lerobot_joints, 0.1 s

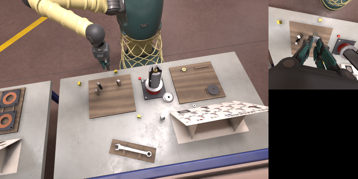R joints 145 54 52 114 -60 -88 56, 619 -288 228, 0 -1 -100, 12 99 -1, 13. Torso joints 508. Base. Camera 1200 -153 993, -46 1 -89, 13 99 -6
{"j1.pos": 145.1, "j2.pos": 54.0, "j3.pos": 51.6, "j4.pos": 113.9, "j5.pos": -59.9, "j6.pos": -87.8, "j7.pos": 55.5, "grip.pos": 12, "t1.pos": 508.0, "forward.pos": 0.0, "left.pos": 0.0, "turn_left.pos": 0.0}

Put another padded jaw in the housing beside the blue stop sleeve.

{"j1.pos": 143.0, "j2.pos": 48.0, "j3.pos": 55.7, "j4.pos": 110.2, "j5.pos": -56.7, "j6.pos": -87.4, "j7.pos": 44.9, "grip.pos": 7, "t1.pos": 508.0, "forward.pos": -0.1, "left.pos": 0.0, "turn_left.pos": 0.0}
